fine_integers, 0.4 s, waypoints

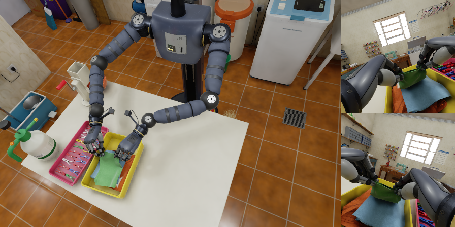R 778 -142 1004, 52 50 -69, 77 7 63, 0, tips 13 42 124, 23 51 126, 3 52 127, -12 46 121, -28 49 110. L 762 -58 1005, 60 -41 -69, -78 -7 -63, 0, tips 20 -42 124, 24 -54 127, 5 -42 123, -12 -45 121, -27 -49 110. Base. Camera 933 400 1879, -45 -30 -84, -38 92 -12
77849,-14235,100434,17029,22078,11741,0,1252,4229,12440,2282,5063,12580,344,5180,12723,-1169,4630,12062,-2798,4857,10958,76221,-5845,100479,-18497,20173,-11374,0,1976,-4178,12434,2395,-5365,12669,466,-4160,12297,-1228,-4537,12070,-2733,-4909,10953,0,0,0

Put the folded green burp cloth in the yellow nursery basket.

75925,-14431,98063,17810,22678,11155,0,1642,6017,11735,1991,3855,12077,452,4285,12241,-1170,4647,12071,-2789,4855,10958,74600,-5967,98165,-19385,20609,-10797,0,1731,-5764,11804,2008,-3769,12092,464,-4188,12324,-1233,-4554,12079,-2726,-4980,10951,-1,0,0
